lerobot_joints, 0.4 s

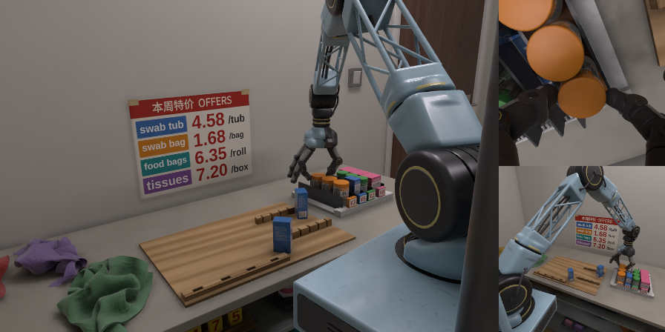R joints 26 41 -11 91 12 48 -98, 684 -397 99, 4 1 -100, 55 83 3, 49, tips 0 -37 176, 30 95 176, 0 35 178, -30 95 176. Torso joints 499. Camera -156 552 499, 76 -58 -28, -61 -79 -4
{"j1.pos": 25.9, "j2.pos": 41.2, "j3.pos": -10.6, "j4.pos": 90.9, "j5.pos": 11.8, "j6.pos": 47.5, "j7.pos": -98.1, "grip.pos": 32, "thumb_x.pos": 0.0, "thumb_y.pos": -37.4, "thumb_z.pos": 175.7, "index_x.pos": 30.3, "index_y.pos": 94.9, "index_z.pos": 176.5, "middle_x.pos": 0.0, "middle_y.pos": 35.1, "middle_z.pos": 177.7, "ring_x.pos": -30.3, "ring_y.pos": 95.4, "ring_z.pos": 176.3, "t1.pos": 499.3}

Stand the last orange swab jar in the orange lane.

{"j1.pos": 25.0, "j2.pos": 40.3, "j3.pos": -11.9, "j4.pos": 90.7, "j5.pos": 12.6, "j6.pos": 48.8, "j7.pos": -98.6, "grip.pos": 38, "thumb_x.pos": 0.0, "thumb_y.pos": -42.1, "thumb_z.pos": 175.6, "index_x.pos": 30.3, "index_y.pos": 94.5, "index_z.pos": 176.6, "middle_x.pos": 0.0, "middle_y.pos": 39.7, "middle_z.pos": 177.6, "ring_x.pos": -30.3, "ring_y.pos": 95.1, "ring_z.pos": 176.5, "t1.pos": 498.4}
